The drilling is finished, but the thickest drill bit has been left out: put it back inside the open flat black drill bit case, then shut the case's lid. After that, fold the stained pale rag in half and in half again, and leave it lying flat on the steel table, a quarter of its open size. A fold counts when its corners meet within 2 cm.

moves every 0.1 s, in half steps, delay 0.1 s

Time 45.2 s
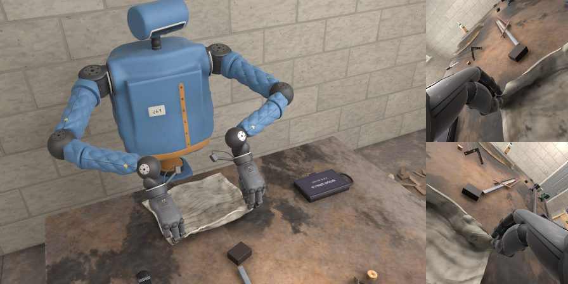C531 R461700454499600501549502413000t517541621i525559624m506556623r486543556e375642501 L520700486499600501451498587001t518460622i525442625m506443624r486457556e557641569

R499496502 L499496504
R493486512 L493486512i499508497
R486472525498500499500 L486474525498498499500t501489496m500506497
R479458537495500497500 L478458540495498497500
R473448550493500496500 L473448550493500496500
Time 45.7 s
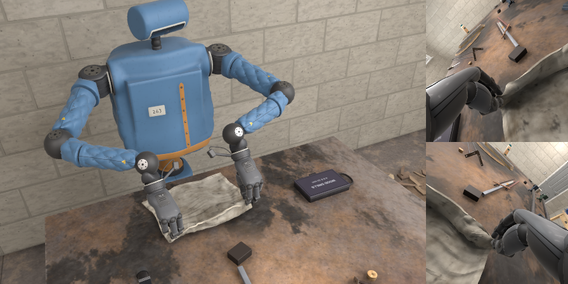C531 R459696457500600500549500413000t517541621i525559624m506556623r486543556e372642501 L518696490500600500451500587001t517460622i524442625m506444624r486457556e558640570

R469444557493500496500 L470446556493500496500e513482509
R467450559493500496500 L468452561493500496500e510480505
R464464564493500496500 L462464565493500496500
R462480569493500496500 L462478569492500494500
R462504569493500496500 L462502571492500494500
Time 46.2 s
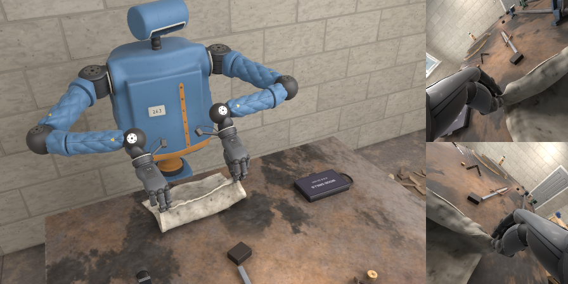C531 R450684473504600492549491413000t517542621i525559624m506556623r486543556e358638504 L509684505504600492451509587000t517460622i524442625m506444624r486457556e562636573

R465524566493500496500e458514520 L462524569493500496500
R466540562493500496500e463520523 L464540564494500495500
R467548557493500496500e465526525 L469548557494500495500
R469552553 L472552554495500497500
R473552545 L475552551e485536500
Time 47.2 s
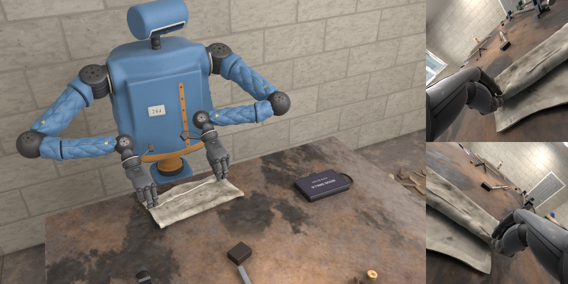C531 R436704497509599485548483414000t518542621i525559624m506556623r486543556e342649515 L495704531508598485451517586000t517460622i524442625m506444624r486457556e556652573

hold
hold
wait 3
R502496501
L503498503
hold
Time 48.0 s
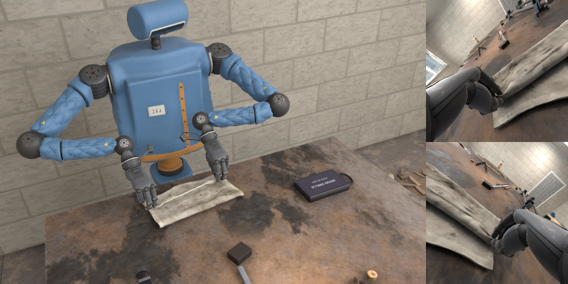C531 R435705498508599485548483414000t518542621i525559624m506556623r486543556e342650516 L495705532508598485451517586000t517460622i524442625m506444624r486457556e555654573

hold
hold
R500494500 L499494502
R501492498 L497490505
R505492494 L496492509
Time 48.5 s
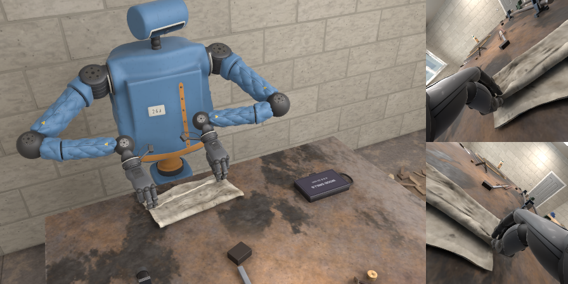C531 R436704497508599485548483414000t518542621i525559624m506556623r486543556e342650515 L495705532508598485451517586000t517460622i524442625m506444624r486457556e555654574

R505494494 L495496512
R505498494 L495500510
R503502497 L496502507
hold
hold
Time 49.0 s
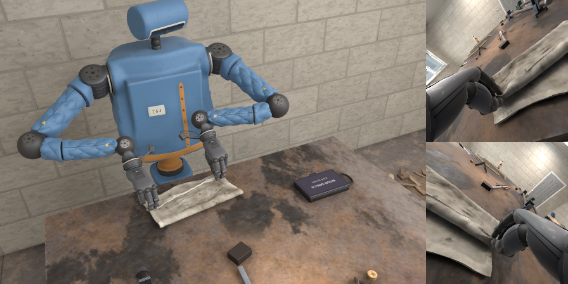C531 R437704496508599485548483414000t518542621i525559624m506556623r486543556e343650515 L494705534508598485451517586000t517460622i524442625m506444624r486457556e555654573

R499498502
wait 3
R499498504t501505498i500496499m500498499r500500501 L499498504502500501500t501492498i500506498m500504498r500500501
R498498507502500501500t500494501i500505500m500507501r500498504 L498498507t500504500i500497499m500495499r500501505
R498498507505500503500t499481503i501514501m500517502r500497509 L498498507505500503500t500518502i501486500m500484501r500502508
R497496505505500503500t499477503i502517501m500519502r500499507 L498498507505500503500t499523502i502483500m500482501r500500507e503492497
R498496507505500503500t499482501r500500506 L498496507505500503500t500519501m500485501r500501506
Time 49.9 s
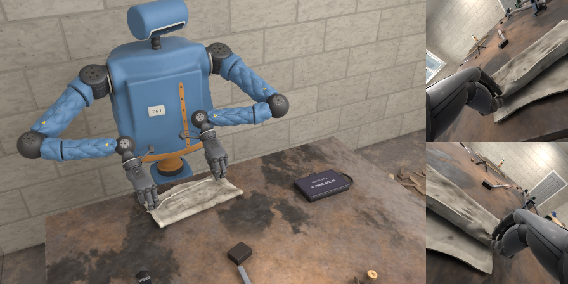C531 R436705497507599487548485414011t517536622i525564624m506563624r487541561e343649515 L493705535507599487451515586010t517465623i525438624m506438624r487459561e555655574

R498496507505500503500m500506500r500500503 L496496507505500503500t500509500m500493500
R498496507505500503500 L497498505505500503500m500498500
R498496507505500503500 L498496507505500503500
R498486507505500503500 L498486507505500503500
R496472507506500505500 L496472509505500503500
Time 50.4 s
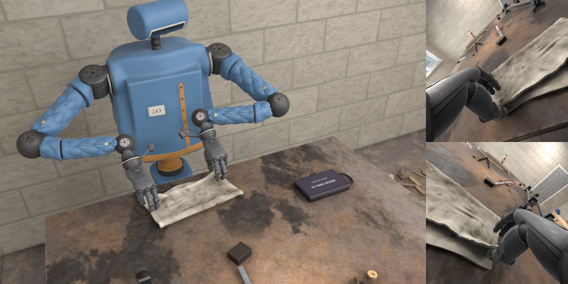C531 R435704498505600492549491413042t516518623i526576625m506576625r487540567e343648514 L493705536505600492451509587042t517483624i526424625m506424625r487460566e555654573

R495460510507500504500 L496460507506500505500
R496454509508500506500e502470487 L496456509508500506500
R496460509507500504500 L496460509507500504500e505472490
R498470509505500503500 L496470507505502503500e503470489
R497482505 L497482505e502482493
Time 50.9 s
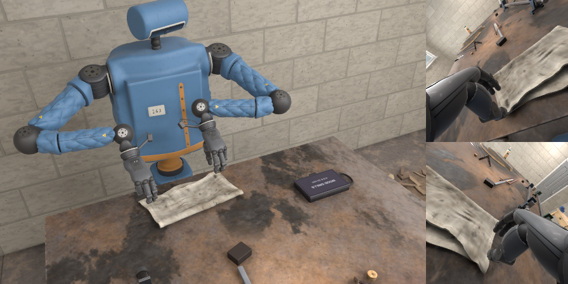C531 R434695500501600499549498413042t516518623i526576625m506576625r487540567e343643512 L492696538501600498451502587042t517483624i526424625m506424625r487460567e556649572

L499492502502500499500
R501498502 L501498502
hold
hold
hold
R521498507501492502500t501502500i500499499m500499499 L502500501498514501500t500497500i500501500m500502500
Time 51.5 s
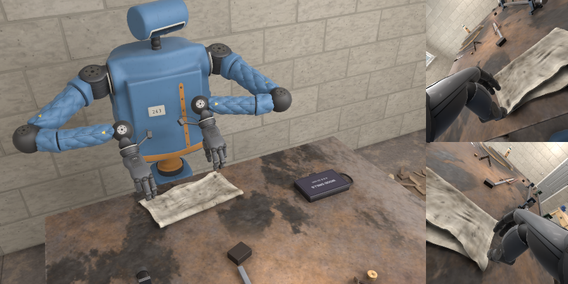C531 R434693500500600499549499413042t516518623i526576625m506576625r487540567e343642512 L491694538500600500451500587042t517483624i526424625m506424625r487460567e556647571

R544500508501482502500t501507500i500496500m500496499r500500499 L506500500496528501500t500492499i500504500m500504499r500500499
R562498511501474502500t500502500i500499500m500499500r500499500 L509500502496534501500t500498500i500501500m500501500r500500501
R571498515501468502500t500506500i500497500m500497500r500500499 L507500502497536503500t500493499i500504499m500504499r500500499
R571500515501464502500t500498500i500499500m500499500r500500501e554498476 L506500500497536503500t500502500i500501500m500501500r500500501
R565500515501462502500m500499500e548494480 L506498500496534501500
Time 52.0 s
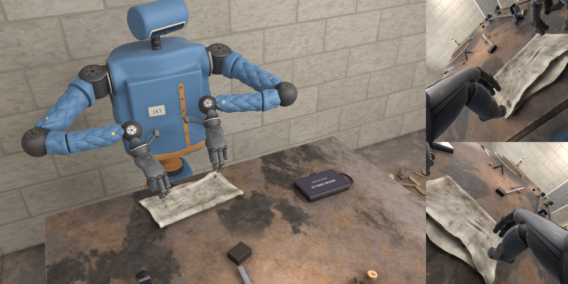C531 R446694502499600500564501423035t517522623i526574625m506574624r487540566e353643507 L492694538499600498473502596035t517478623i526427625m506426625r487460567e564644578

R560498512500462500500e543494483 L504498501496534501500
R557500511500464500500 L502500501496534501500m500499500
R555500511501464502500 L504500501496534501500e526478538
R556500513501462502500 L504500501496534501500
R553498512501462502500 L504500501496534501500
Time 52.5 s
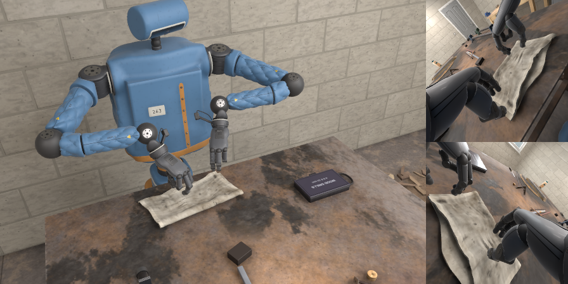C531 R463694505496600500586503450036t517520623i526573625m506573624r487540567e366642502 L494695538497600495506505600036t517479623i526427625m506427624r487460567e571639589

R551498510501464502500 L504500501497534503500
R551498510500464500500 L504500501499534502500
R553500512500464500500 L502500501498536501500
R553500512501464502500 L502498501496536501500
R553500512501464502500 L504498501496534501500
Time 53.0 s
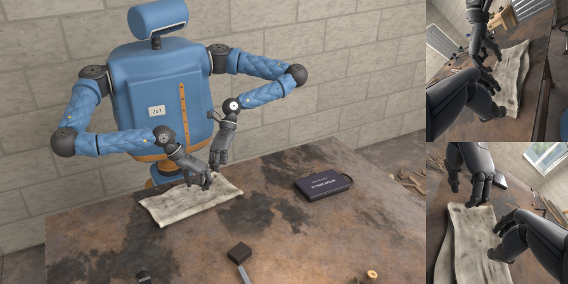C531 R478695508495600499598505483036t517520623i526573625m506573624r487540567e379640500 L495695537494600494538508592036t517479623i526427625m506427624r487460567e576634597

R553500512501464502500 L502500499496534501500e506470505
R553500512501462502500 L502500499496534501500
R557498511501462502500 L504500501498534501500
R562498511500464500500 L504500501498534501500
R567500514500464500500 L502500499496536501500
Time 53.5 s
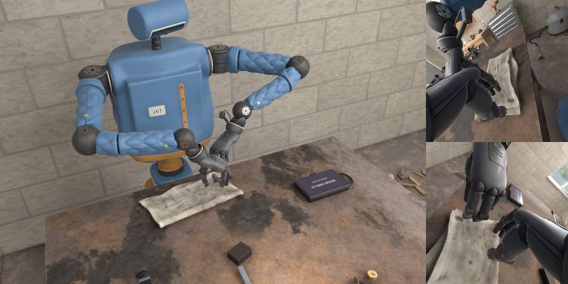C531 R495695511493600498597508521036t517520623i526573625m506573624r487540567e401640502 L497696537491599493568511573036t517479623i526427625m506427624r487460567e578624599

R567500514501464502500 L504500499496536501500e492460479
R560500512501470502500 L506500498496532501500
R549500511498478501500 L504500499498530501500e497496490
R527498509498488499500 L500498500498522499500
R507496504
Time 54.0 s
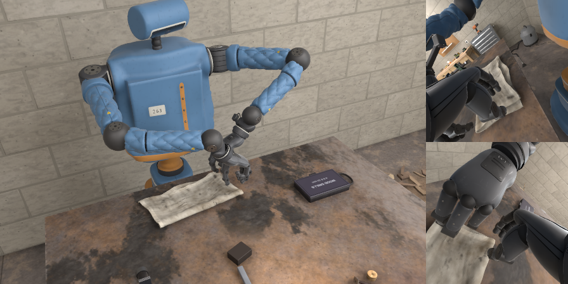C531 R511696514492600496589509546036t517520623i526573625m506573624r487540567e418641508 L498697536488599494585514551036t517479623i526427625m506427624r487460567e576618596

L495498504500502500500
R496498499500500500500
hold
hold
hold
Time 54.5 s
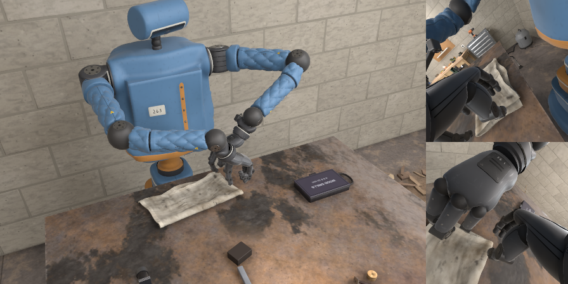C531 R512696514492600496588509547036t517520623i526573625m506573624r487540567e420641509 L498697536487599494587514547036t517479623i526427625m506427624r487460567e576620596

hold
L494498502
R494498502 L492498502
hold
R494498502
L496496501
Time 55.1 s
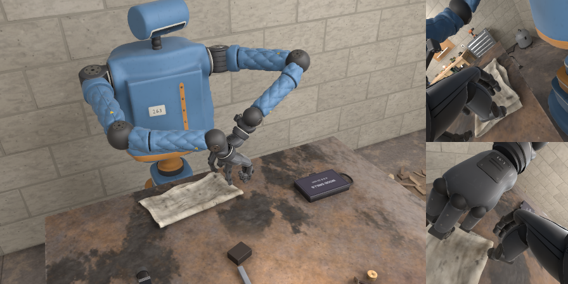C531 R512696514492600496588509547036t517520623i526573625m506573624r487540567e419641509 L498697536487599494587514547036t517479623i526427625m506427624r487460567e576620596

hold
R498502501t500497500i500503500m500503500 L496504501t500503500i500497500m500497500
R499522502 L496522501
R499538502e506516507 L496538499
R498542501 L496542499
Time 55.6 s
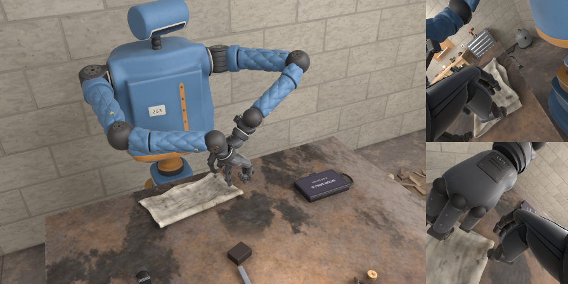C531 R511700514492600496588509547041t517518623i526575625m506576624r487540567e420643509 L498700536487599494587514547041t517482623i526425625m506424624r487460567e576622594

R498538501 L496538501e493516483
R497532503 L496530501
R496520501t500501500 L496522501t500499500
R494510500t500506500i500497500m500498500r500500499 L496510501497500503500t500495500i500503500m500502500r500500499
R491504498499500502500t500504500m500497500 L494510502495500506500t500490499i500505499m500504499r500500497
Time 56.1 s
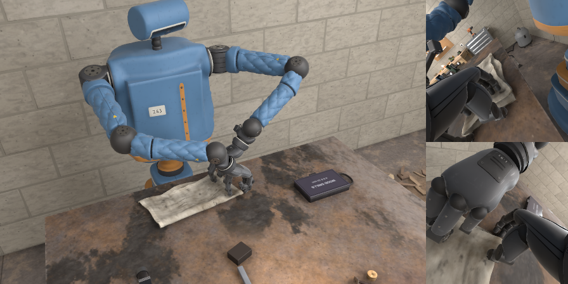C531 R512708514492600496588509547042t517518623i526576625m506576624r487540567e420647511 L497708536487599494587514547042t517483623i526424625m506424624r487460567e575625592

R491504496t500504500i500495500m500495500 L494510500496500507500t501484498i499507499m500506499
R490504495t500504500i500497500m500498500 L491510498496500509500t501488498r500500497
R488504495499500502500t501510498i500494499m500496499r500500497 L489508499496500509500t501488498i500506499m500506499r500500497
R488504495497500505500t501516497i499492499m500494498 L490506501496500507500t500492499i500506499m500506499r500500497
R489504497i499492499m500493498r500500497 L492504500496500507500m500505499r500500497
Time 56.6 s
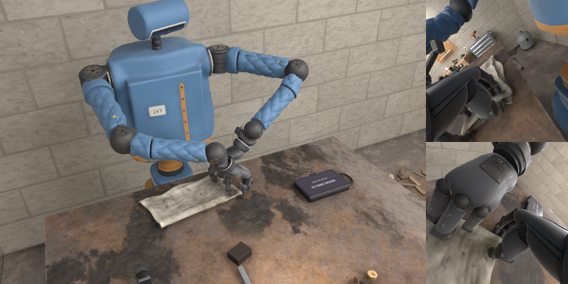C531 R511708514492600496588509547031t517524623i526572624m506572624r487540566e420647511 L496708535482598491586521546020t518468621i525432624m506431623r487460563e575629594

R489502499497500503500t501510498i500494499m500494499r500500497 L492502500496500507500t500496500i500504500m500504500r500500497
R489502497t501507498i500495499m500495499r500500497 L492502502496500507500t500496500i500504500m500504500
R491502496499500502500i500495499r500500497 L492502502496500507500i500504500m500504500r500499497
R491500498499500502500t500505499m500496500r500500497 L492502500496500507500t501495499i500505499m500504499
R491500498499500502500i500496500 L492502500497500505500t501495499i500505499m500504499
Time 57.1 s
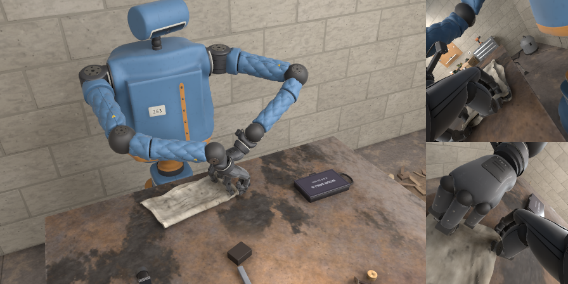C531 R509709513489599494587512547010t518537620i525564623m506564623r487540560e419646510 L495709534475596487584528545007t517461620i525438623m506437623r487459559e576635598

R491500496t500505499m500496499r500501498 L490502501i500505499m500504499r500499499
R489500497t501506499i500495500m500495499 L490502501t501495499
R489500497i500495499r500501499 L490502501t501494498m500503500r500499499
R491502496t501506499m500495499r500501499 L492502500i500505499m500503500
Rt501507498i500494498m500494498r500501499 Lt501493498
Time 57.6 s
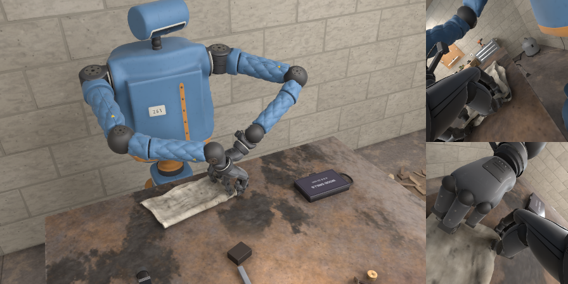C531 R508708512488599494587513547007t518539621i525562624m506562623r487541558e418646510 L494709534473595485584531545003t517460621i525440623m506440622r487458557e576637598

Rr500501499 L494502502m500503499
Rt501508498 Li500505499m500503499
R493498498 L492500502t501492498m500504499
R486486496 L487488498503500497500
R479472492501500498500m500494498 L479474493506500492500i500506498
R474462491502500493500i499494499 L474464489507500488500t502491497m500504499
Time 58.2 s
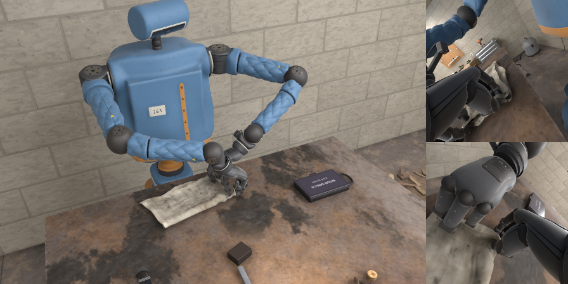C531 R506708512488599494587514547005t518539622i525561624m506561624r486543556e417645509 L492708533473595486584530545002t517460622i525441624m506442623r486457556e575635596

R473462491502500493500t501508497 L473462487506500486500e479438448
R476466495503500495500i499493499m500494498 L476464488507500488500e485472469
R480474497t501509497 L481472493504500491500t501491497i499506499m500504499e491494484
R489484499m500493498 L489486497
Rt501510497i499493498
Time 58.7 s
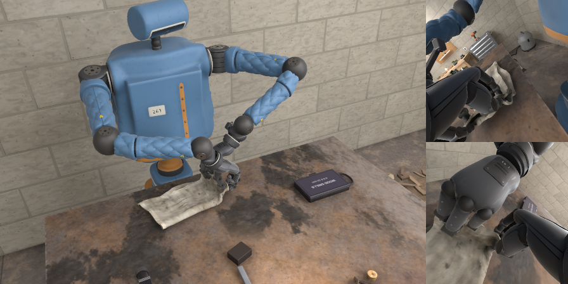C531 R501699509493600496588509547004t518539622i525560625m506560624r486543556e409643505 L487700530484598492587518546001t517460622i525442624m506443623r486457556e571623585

Lt502489496i499507498m500504498
Rm500493497
Rt501511496i499492497 Lm500504498
hold
R489490497501500498500 L487488498501500498500
R476478490 L471476487503500495500
R462464482503500495500e461484486 L454462478504500493500
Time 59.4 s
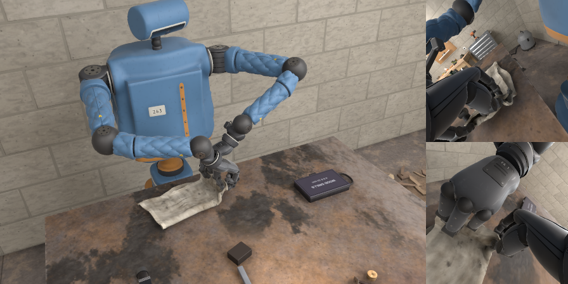C531 R500698509493600496588508547004t518539622i525559625m506560624r486543556e407642504 L486699529485598492587517547001t517461622i524443624m506444623r486457556e571622584

R449450475504500493500 L441452469505500490500
R442446471505500490500 L434446465506500486500
R439450470507500488500 L429448464508500485500
R434460467507500488500 L427458463508498485500e422456431
R430474466507500488500 L424472459508500483500
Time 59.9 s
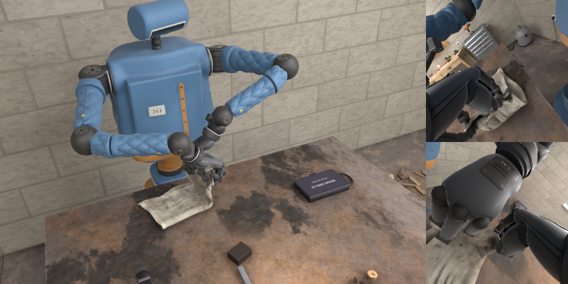C531 R487686502501600500588499547003t517540622i525559625m506560624r486543556e392639500 L472687520495600498588505547001t517461622i524443624m506444623r486457556e558613568

R429496464507500488500 L421492458508500483500m500504499
R431518464507500490500e436522510 L422512460508500485500
R435534469507500490500e445526512 L427530463506500486500
R439542470505500490500e454530515 L431540464505500488500t502488496
R446546472e465530516 L434548467504500491500
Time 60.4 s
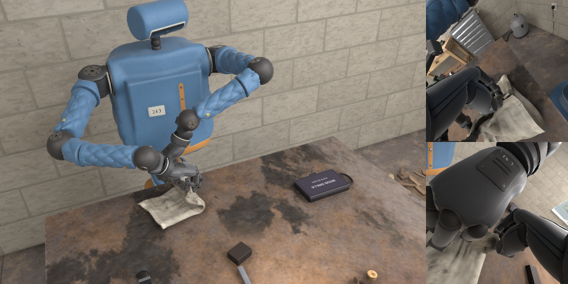C531 R469688492512599507587486547003t517540622i525559625m506560624r486543556e373644502 L451687509510599506587488547000t517461622i524443624m506445623r486457556e532610551

R450546473501500498500e475524514 L437548470502500493500e428572475
R460540478e484518509 L450544477e450584485
R472530483e491512507 L464534483t502487496e463570494
R480524489500500500500 L471526487i499507498e470554498
R483520490 L475522493e475548501
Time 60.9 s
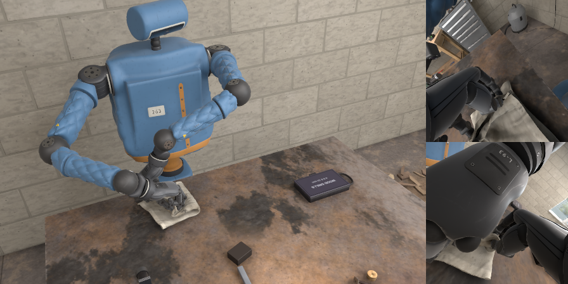C531 R456699485515598508587482547003t517540622i525559625m506560624r486543556e365650505 L436699501516598509587482547000t517461623i524443624m506445623r486457556e514627545

R490512493 L482514497t502487495m500505498e484536503
R498502499 Li499508497
L499498504t502486495
hold
hold
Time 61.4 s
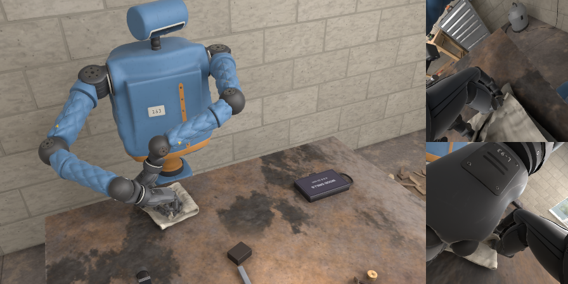C531 R453703483515598509587482547003t518540622i525559625m506560624r486543556e364651506 L433703499516598509586482547000t517461623i524444624m506445623r486457556e510634545

R498498501 L499494504497500505500
R492500500 L499492502495500510500e516516504
R490502501 L499492502493500510500e518522505
R492506502 L499494502495500510500e519528509
R497510503 L500492500495500510500
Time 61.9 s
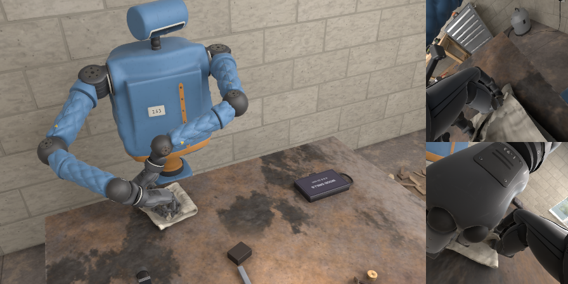C531 R451704483516598508587482547003t517540622i525559625m506560624r486543556e363651506 L432702499510599506587489548000t517461623i524444624m506445623r486457556e513636546

R499512502 L500494500495500510500e514522506
Rt501510497 L494494495496500507500
L488496495497500505500e493520504
L486494494497500505500e488518503
L486500494497502505500
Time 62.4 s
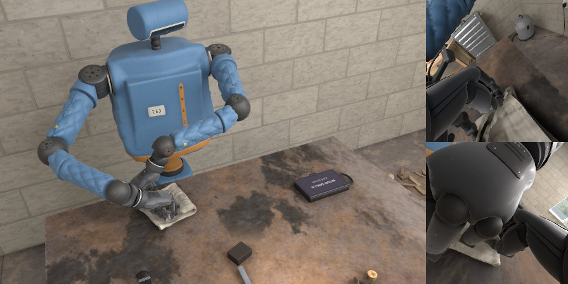C531 R451705482516598508587482547003t517540622i525559624m506560624r486543556e362652507 L430701497503600502588497548000t517460623i524443624m506445623r486457556e515641547

L486502496497502505500
L489504497497500505500
L492502500
hold
hold
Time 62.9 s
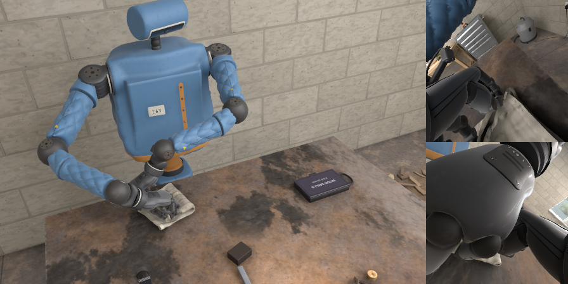C531 R451705483516598509587482547003t517540622i525559624m506560624r486543556e362652507 L428703495500600500588500548000t516461623i524443624m506446623r486457556e513644547

R510490507 L504484513
R517476514 L514472521
R524466520 L522466525
R529462523m500493497 L527466530
R532460526 L532468532
